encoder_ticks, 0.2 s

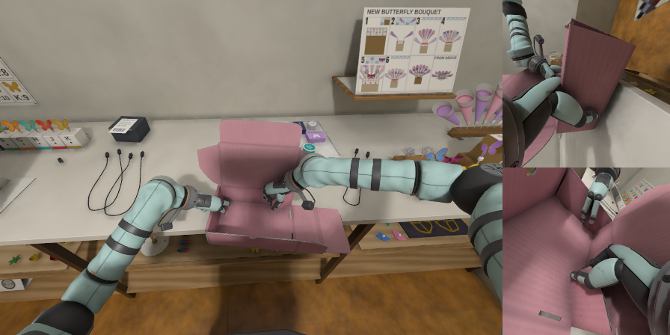R joints 75 56 -83 98 100 -40 -4, 501 -107 848, 1 -1 -100, 38 93 -1, 0, tips 26 32 104, 17 35 103, 4 35 100. L joints 32 23 -20 101 86 -84 -49, 498 65 848, 45 -18 -88, 17 98 -12, 9, tips 14 -26 104, 24 -47 104, 3 -48 103. Torso joints 240. Base. Camera 146 -7 1369, 71 -6 -70, -7 -100 1
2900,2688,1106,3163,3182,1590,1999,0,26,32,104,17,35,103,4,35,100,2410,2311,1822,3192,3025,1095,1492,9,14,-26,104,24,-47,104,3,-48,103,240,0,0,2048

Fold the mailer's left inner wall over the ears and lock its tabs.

2889,2681,1107,3151,3190,1597,1984,0,19,63,86,15,20,94,4,34,99,2406,2310,1816,3195,3007,1098,1493,0,12,-48,95,17,-38,100,4,-49,103,240,0,0,2048
